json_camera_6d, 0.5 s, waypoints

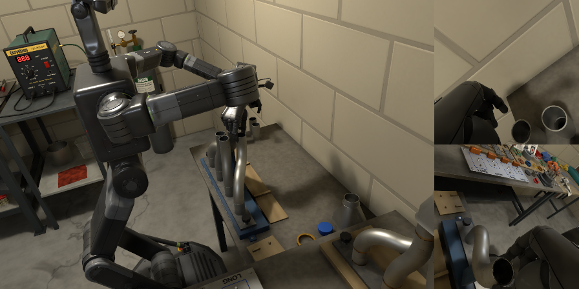R 80 -31 1180, 13 83 54, -53 52 -67, 19, tips 16 23 124, 16 69 125, 6 45 63, -10 42 56, -22 42 51. L 171 -156 1619, 14 83 53, -94 28 -19, 36, tips 15 -11 124, 15 -82 125, 6 -44 74, -10 -41 66, -22 -39 59. Base. Camera 876, -13 -83 -53
{"right": {"position": [0.080, -0.031, 1.180], "rotation": [0.840, 0.191, -0.508, -0.526, 0.518, -0.675], "gripper": 0.019, "thumb": [0.016, 0.023, 0.124], "index": [0.016, 0.069, 0.125], "middle": [0.006, 0.045, 0.063], "ring": [-0.010, 0.042, 0.056], "little": [-0.022, 0.042, 0.051]}, "left": {"position": [0.171, -0.156, 1.619], "rotation": [0.305, 0.477, -0.824, -0.942, 0.277, -0.189], "gripper": 0.036, "thumb": [0.015, -0.011, 0.124], "index": [0.015, -0.082, 0.125], "middle": [0.006, -0.044, 0.074], "ring": [-0.010, -0.041, 0.066], "little": [-0.022, -0.039, 0.059]}, "base": [0.000, 0.000, 0.000]}

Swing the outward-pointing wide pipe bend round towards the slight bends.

{"right": {"position": [0.068, -0.030, 1.183], "rotation": [0.880, 0.149, -0.451, -0.455, 0.531, -0.714], "gripper": 0.004, "thumb": [0.019, 0.048, 0.116], "index": [0.019, 0.044, 0.116], "middle": [0.006, 0.044, 0.063], "ring": [-0.010, 0.042, 0.056], "little": [-0.021, 0.041, 0.051]}, "left": {"position": [0.171, -0.157, 1.619], "rotation": [0.306, 0.479, -0.823, -0.942, 0.277, -0.189], "gripper": 0.036, "thumb": [0.015, -0.012, 0.124], "index": [0.015, -0.082, 0.125], "middle": [0.006, -0.043, 0.074], "ring": [-0.010, -0.041, 0.065], "little": [-0.021, -0.040, 0.058]}, "base": [0.000, 0.000, 0.000]}
